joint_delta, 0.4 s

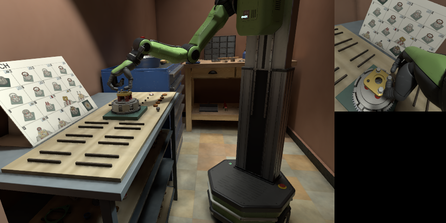R joints 39 9 66 -66 38, 712 -251 931, 17 24 -96, 81 -59 0, 11, tips 17 28 107, 18 65 108, 6 43 72, -10 41 64. Torso joints 761. Base. Camera 1144 553 1121, -62 -72 -31, -75 66 -5

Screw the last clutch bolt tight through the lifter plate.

R508498493494479499t500500500i500500500m500501502r500500502 B500500500
